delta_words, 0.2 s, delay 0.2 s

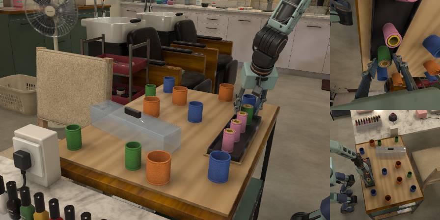R 293 378 979, 1 89 46, -100 1 0, 52. Base. Camera 443, 2 37 93, 100 -4 0

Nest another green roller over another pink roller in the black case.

R left 4 up 46 away 3 tipaway 0
